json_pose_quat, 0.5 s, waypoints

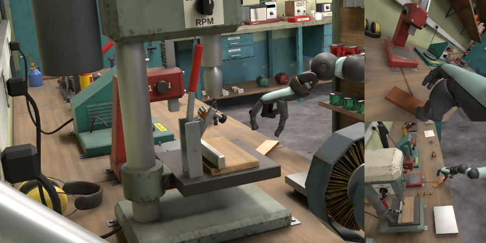R 560 -112 949, 26 -5 -96, 65 -73 22, 52, tips 15 13 125, 24 80 125, 5 80 125, -11 40 67, -27 38 60. Base. Camera 1188 1118 1361, -28 -92 -26, -95 31 -8
{"arm": {"position": [0.560, -0.112, 0.949], "rotation": [0.074, 0.922, 0.361, 0.115], "gripper": 0.052, "thumb": [0.015, 0.013, 0.125], "index": [0.024, 0.080, 0.125], "middle": [0.005, 0.080, 0.125], "ring": [-0.011, 0.040, 0.067], "little": [-0.027, 0.038, 0.060]}, "base": [0.000, 0.000, 0.000]}

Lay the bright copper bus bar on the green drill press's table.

{"arm": {"position": [0.569, -0.115, 0.892], "rotation": [0.008, 0.931, 0.365, 0.010], "index": [0.024, 0.081, 0.125], "ring": [-0.011, 0.040, 0.066]}}
